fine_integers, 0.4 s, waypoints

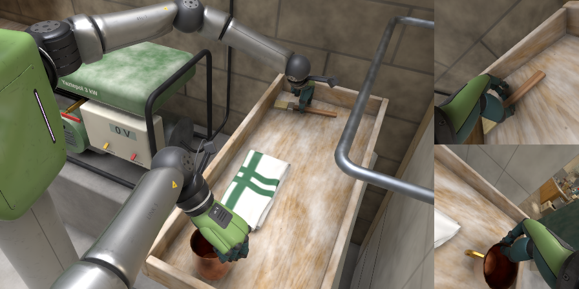R 517 -17 993, 0 0 -100, 98 -21 0, 0, tips 15 39 124, 24 49 125, 7 50 124, -10 43 56, -22 42 51. L 621 611 921, 1 0 -100, -22 -98 0, 32, tips 18 -30 123, 23 -93 128, 6 -60 126, -10 -41 56, -22 -41 51. Camera 591 -405 1627, -19 72 -67, 97 26 1
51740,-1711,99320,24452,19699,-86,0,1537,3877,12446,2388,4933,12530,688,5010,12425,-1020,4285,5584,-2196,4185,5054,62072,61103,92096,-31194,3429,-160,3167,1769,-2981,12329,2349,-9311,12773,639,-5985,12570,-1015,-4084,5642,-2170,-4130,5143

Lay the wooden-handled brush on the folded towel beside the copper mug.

52375,499,104215,25054,19343,-431,0,1963,5658,11857,2318,4718,12424,490,4320,12034,-1056,4234,5564,-2128,4104,5122,62088,61110,92450,-30951,3390,-246,1653,1269,-4181,11929,2348,-9111,12773,528,-4705,11942,-1003,-4274,5569,-2132,-4133,5119
